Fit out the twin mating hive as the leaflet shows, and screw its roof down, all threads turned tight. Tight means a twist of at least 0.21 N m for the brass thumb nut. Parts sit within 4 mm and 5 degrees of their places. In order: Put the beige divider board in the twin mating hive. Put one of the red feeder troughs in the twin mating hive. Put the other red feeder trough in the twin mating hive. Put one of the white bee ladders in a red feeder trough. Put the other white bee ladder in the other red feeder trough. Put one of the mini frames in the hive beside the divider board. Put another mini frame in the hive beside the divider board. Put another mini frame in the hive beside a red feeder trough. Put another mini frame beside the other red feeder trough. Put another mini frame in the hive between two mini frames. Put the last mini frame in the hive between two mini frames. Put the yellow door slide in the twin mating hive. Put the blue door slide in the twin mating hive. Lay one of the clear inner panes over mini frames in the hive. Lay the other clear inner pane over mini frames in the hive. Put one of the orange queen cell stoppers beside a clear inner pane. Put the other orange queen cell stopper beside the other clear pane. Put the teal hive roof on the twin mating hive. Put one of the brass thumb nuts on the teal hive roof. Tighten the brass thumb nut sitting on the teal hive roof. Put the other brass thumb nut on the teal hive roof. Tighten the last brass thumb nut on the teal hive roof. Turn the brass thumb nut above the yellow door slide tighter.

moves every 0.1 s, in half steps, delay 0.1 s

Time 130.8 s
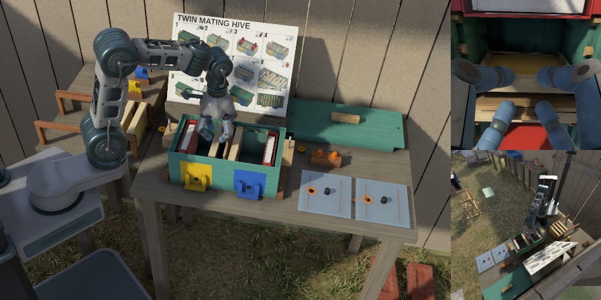C545 R496765534500600500582500558040t500470657i530500657m500530657r470500658e434676508

hold
hold
hold
hold
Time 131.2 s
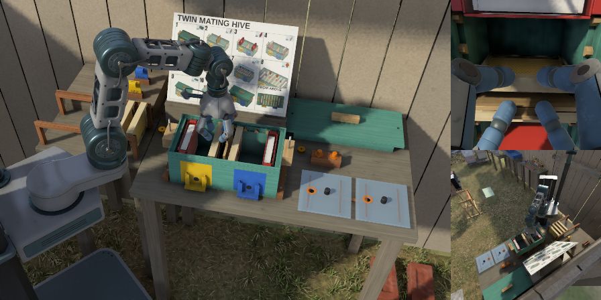C545 R496765534500600500582500558040t500470657i530500657m500530657r470500658e434676508

hold
R498500499
hold
hold
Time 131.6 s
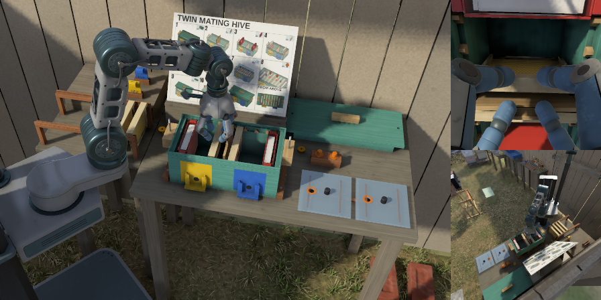C545 R496766534500600500582500558040t500470657i530500657m500530657r471500658e434676508

hold
hold
hold
R480500503t500505500i495500500m500496500r505500500
